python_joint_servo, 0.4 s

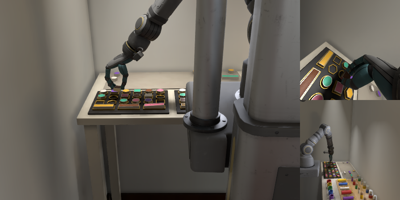R joints -24 39 32 112 20 3 -55, 301 404 55, 0 0 -100, 19 98 0, 18, tips 13 23 104, 18 54 105, 3 53 105. Torso joints 501. Base. Camera -618 224 430, 91 7 -42, 7 -100 -2
arm.servo_j([-0.420, 0.676, 0.552, 1.947, 0.350, 0.048, -0.953])
arm.gripper.move(0.018)
arm.move_thumb(0.013, 0.023, 0.104)
arm.move_index(0.018, 0.054, 0.105)
arm.move_middle(0.003, 0.053, 0.105)
torso.move(0.501)
base.move(0.000, 0.000, 0.000)

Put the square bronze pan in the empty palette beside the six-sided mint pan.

arm.servo_j([-0.548, 0.800, 0.558, 1.755, 0.269, 0.193, -1.044])
arm.gripper.move(0.003)
arm.move_thumb(0.014, 0.033, 0.102)
arm.move_index(0.018, 0.048, 0.103)
arm.move_middle(0.003, 0.049, 0.104)
